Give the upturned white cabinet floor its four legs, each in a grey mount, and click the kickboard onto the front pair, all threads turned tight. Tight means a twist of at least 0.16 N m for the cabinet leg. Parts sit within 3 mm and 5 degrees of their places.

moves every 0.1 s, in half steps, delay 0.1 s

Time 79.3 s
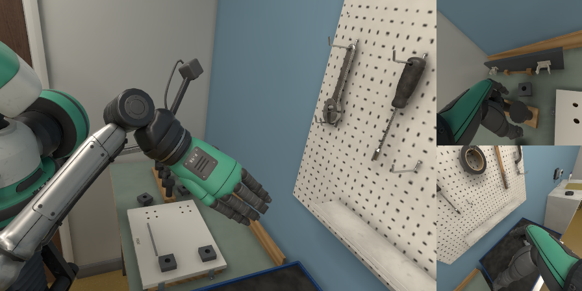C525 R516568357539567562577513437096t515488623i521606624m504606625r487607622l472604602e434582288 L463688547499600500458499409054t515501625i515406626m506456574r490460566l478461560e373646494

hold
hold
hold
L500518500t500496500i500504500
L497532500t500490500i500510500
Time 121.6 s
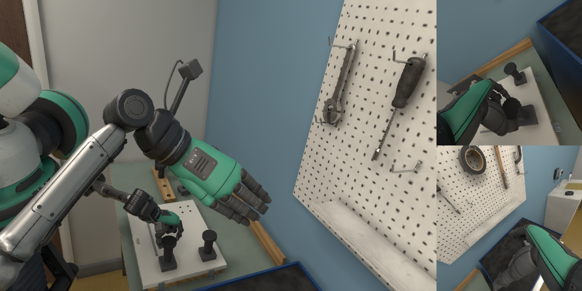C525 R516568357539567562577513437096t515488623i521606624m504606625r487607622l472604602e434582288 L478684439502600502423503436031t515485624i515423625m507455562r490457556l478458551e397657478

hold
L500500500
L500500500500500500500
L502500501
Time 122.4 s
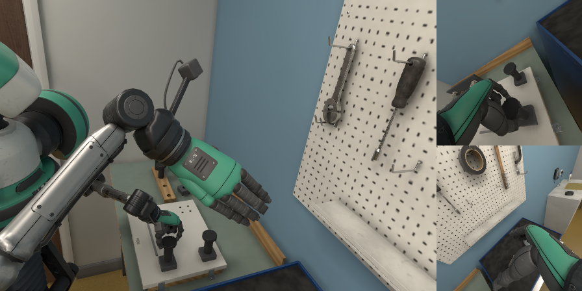C525 R516568357539567562577513437096t515488623i521606624m504606625r487607622l472604602e434582288 L479684439503600502423503437031t515485624i515423625m507455562r490457556l478458551e397657478

L498500503500546500500
L499500504502576501500
L499500504500596503500
L500498503499604502500
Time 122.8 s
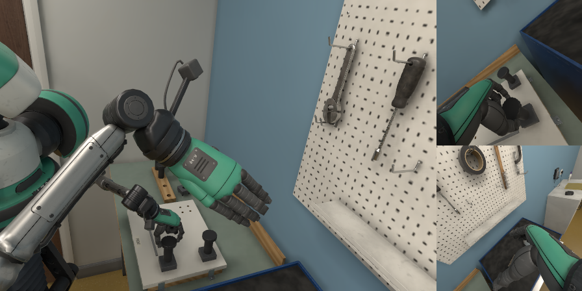C525 R516568357539567563577513437096t515488623i521606624m504606625r487607622l472604602e434582288 L478684439502600502407503463031t516485624i515423625m507455562r490457556l478458551e394652488

L502500501499606502500
L501500498500606500500t499479496
L500500497499606502500
L500500497499606502500
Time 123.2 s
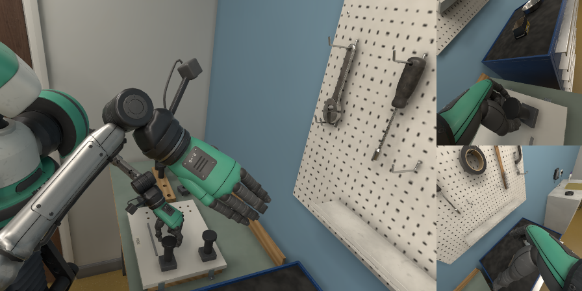C525 R516568357540567562577513437096t515488623i521606624m504606625r487607622l472604602e434582288 L478684439501600502408500540031t516485624i515423625m507455562r490457556l478458551e397633509

L500500500497604500500
L500500503497604500500
L499500502497606500500
L498502499497608500500
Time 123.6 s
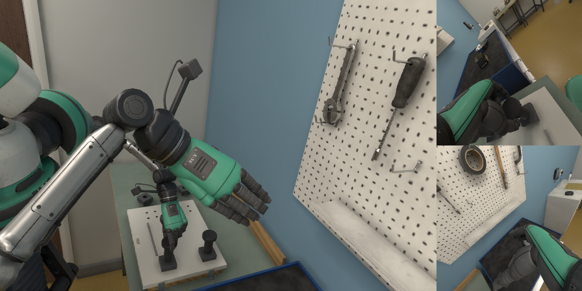C525 R516568357540567562577513437096t515488623i521606624m504606625r487607622l472604602e434582288 L478685439501600501463499593031t516485624i515423625m507455562r490457556l478458551e407623514

L498502499497608500500
L498502499500608500500
L497502500501608498500
L499502502501608498500
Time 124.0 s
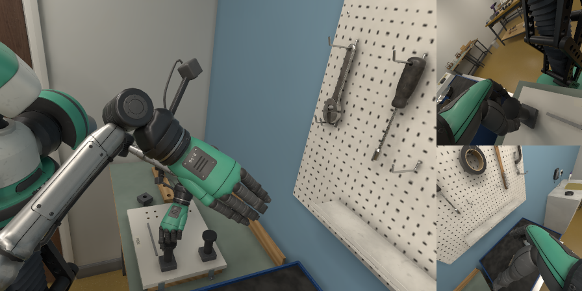C525 R516568357540567562577513437096t515488623i521606624m504606625r487607622l472604602e434582288 L477685439501600500540500592031t516485624i515423625m507455562r490457556l478458551e421630504

L499502502500608500500
L497504500503608500500
L497504500503602500500
L497502500503594500500
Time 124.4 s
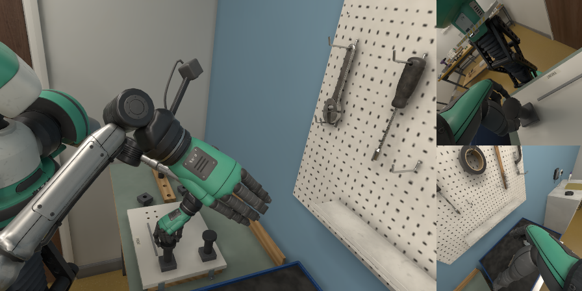C525 R516568357540567562577513437096t515488623i521606624m504606625r487607622l472604602e434582288 L477685440501600499594500535031t516485624i515423625m507455562r490457556l478458551e435632492

L498502499503570500500
L500502500502536501500
Lt498479496i503521496
L499502502500502500500
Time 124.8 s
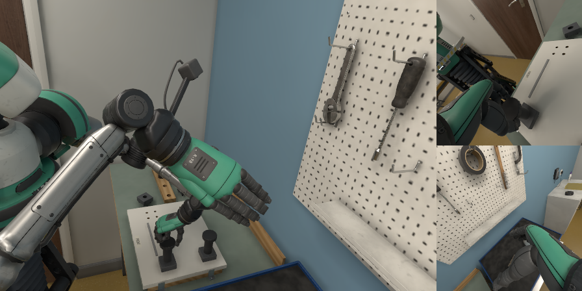C525 R516568357540567562577513437096t515488623i521606624m504606625r487607622l472604602e434582288 L477685440500600500599500486031t516485624i515423625m507455562r490457556l478458551e441629487

hold
L498502499
Lt502479497
L500502497t501489499i501511499e506490502
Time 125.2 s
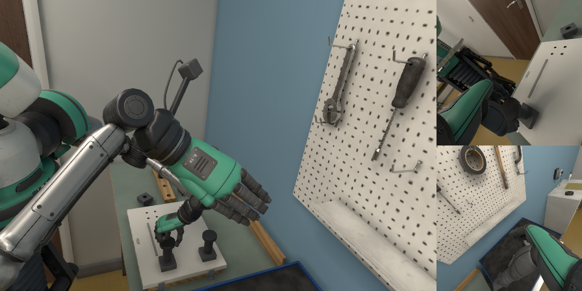C525 R516568357539567562577513437096t515488623i521606624m504606625r487607622l472604602e434582288 L477685440500600500599500486031t513485624i516423625m507455562r490457556l478458551e441629487

L503500495t499500500i499500500e510486500
L503500495500484500500t500501500i500499500e503494502
L502500497500460500500t500501500i500499500
L502500501500434500500t500502500i500498500
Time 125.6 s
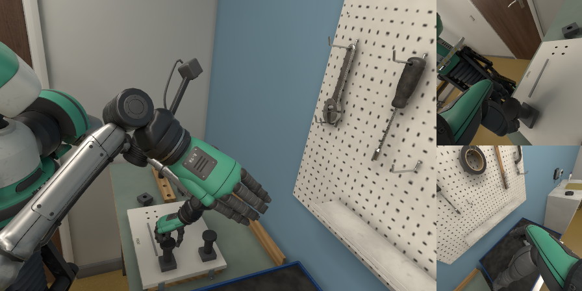C525 R516568357540567562577513437096t515488623i521606624m504606625r487607622l472604602e434582288 L477685439500600500599500490034t513487624i515421626m507455562r490457556l478458551e442627487

L500498500500414500500t500502500i500498500
L500498500500400500500t501507500i500492500m500501504r500502504l500501503
L500498500500396500500t501509500i499490500m500502507r500501503
L498498499499396502500t501507500m500501508r500502506l501502506e437488561
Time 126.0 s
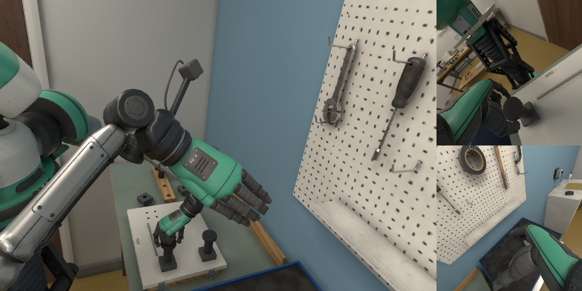C525 R516568357539567563577513437096t515488623i521606624m504606625r487607622l472604602e434582288 L477685439500600501587500549039t513490624i516417626m507455563r490457557l478459551e435628495

L500498497499396502500t501503500m500500506r500501504l500500503
L500496497500396500500i500499500m500500505r500500504l500500503
L500496497498396499500r500500502
L501496498498398499500r500500502l500500502
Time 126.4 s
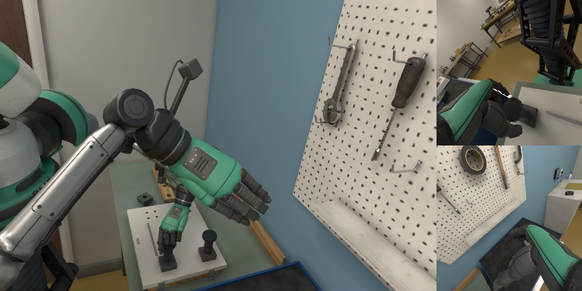C525 R516568357539567563577513437096t515488623i521606624m504606625r487607622l472604602e434582288 L477685439499600501527499596049t515497624i515410626m507457572r490459563l478460556e421625507

L501498498500404500500r500500502l501500501
L500500500500410500500r500500502l501500501
L500500500500412500500r500501501e458494514
L501498498500410500500r500501501l500501501e447540495
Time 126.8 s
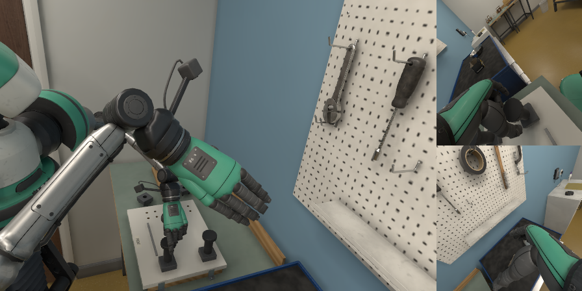C525 R516568357539567563577513437096t515488623i521606624m504606625r487607622l472604602e434582288 L478684439499600501457499590049t515497624i515410626m507457574r490459565l478460558e410616516

L500500500500404500500e441574476
L501500506501398498500
L498502506503394500500
L498502503503394500500t500498500i500501500
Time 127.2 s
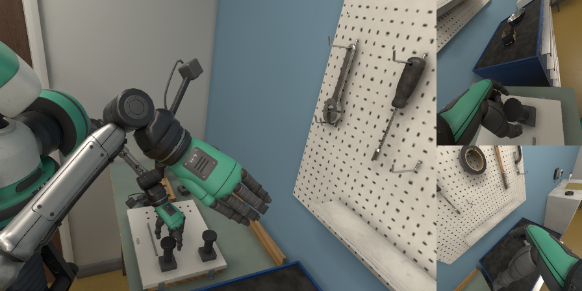C525 R516568357539567562577513437096t515488623i521606624m504606625r487607622l472604602e434582288 L478684438499600499409499540049t515497624i515410626m507457574r490460566l478461559e399629512

L497502500503394500500t500495500i500504500
L498504499502396501500
L498504499503410502500t500495500i500504500
L498502499503430502500t500496500i500504500
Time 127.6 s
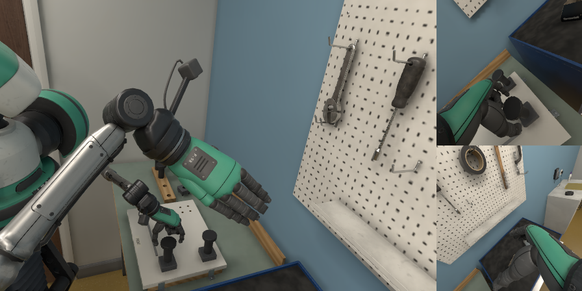C525 R516568357539567562577513437096t515488623i521606624m504606625r487607622l472604602e434582288 L478684439501600499407500463043t515493624i515413626m507457574r490460566l478461559e396650492

L498500499502460501500t500496500i500504500
L500500497502486501500t500496500i500504500
Lt500496500i500505500
Lt500497500i500505500
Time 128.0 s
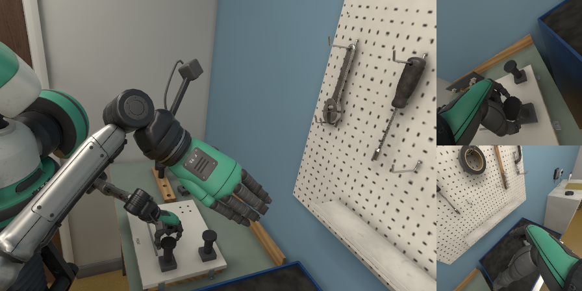C525 R516568357539567562577513437096t515488623i521606624m504606625r487607622l472604602e434582288 L478685439501600500424500435036t515488624i515418626m507457574r490460566l478461559e398656481

Lt500497500i500505500
hold
L500500500500512500500t501490499i501511499m500500498r500500498l501500499
L500500500500536500500t501482497i502518497m500500497r500500497l501500497
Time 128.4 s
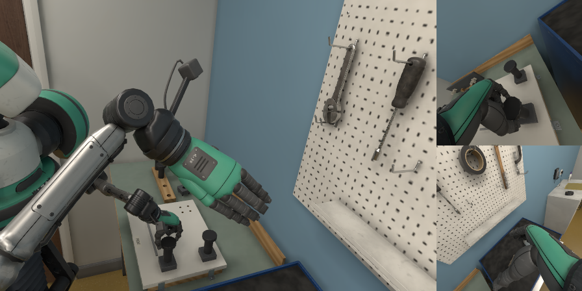C525 R516568357539567562577513437096t515488623i521606624m504606625r487607622l472604602e434582288 L478685439500600500424501436033t515487624i515421626m507457574r490460566l478461559e398656480

L502498501500562500500t501480497i502520496m500500497r500500497
L503496500500586500500t501478496i503522495m500500497r500500497l501500497e488440597
L501496498498600499500m500500497r500500497
L503496500498604499500m500500497r500500497l500499498
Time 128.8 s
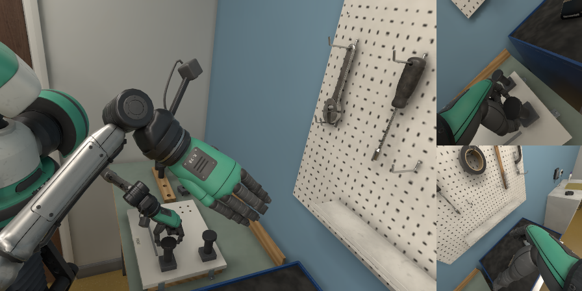C525 R516568357539567563577513437096t515488623i521606624m504606625r487607622l472604602e434582288 L478685439500600501402500482031t515486624i515423625m507457570r490460562l479461556e396649494

L504496498498604499500i502521496m500500497r500500497l500500498
L501498496497606500500
L501496496497602500500m500500497r500499497l500499498
L501496496497594498500e551424531
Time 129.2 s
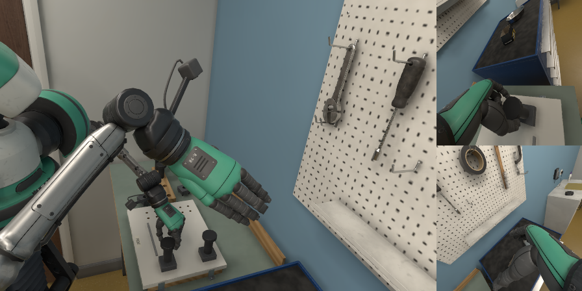C525 R516568357540567562577513437096t515488623i521606624m504606625r487607622l472604602e434582288 L478685438499600502418498557031t515485624i515423625m507457566r490460559l479460553e400628512

L501496498497588498500e551448514
L502496501497586500500m500499498r499499499l500499499
L500496497496590499500
L498498496496596499500
